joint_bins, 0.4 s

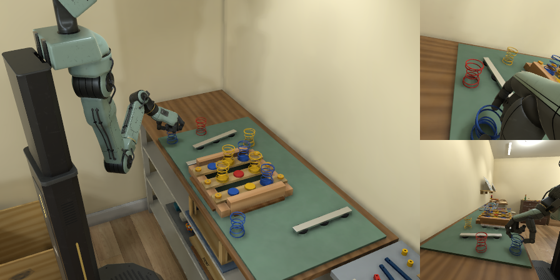R joints -46 8 111 -35 -96 80, 518 290 82, 19 24 -95, 78 -63 0, 31, tips 21 22 133, 21 91 136, 8 52 85, -13 49 75. Torso joints 663. Camera -312 -1288 1112, 48 71 -52, 83 -56 -1

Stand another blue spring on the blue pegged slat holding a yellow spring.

139 128 155 129 110 107 35 128 128 128 128 128 128 128 128 125 128 129 125 128
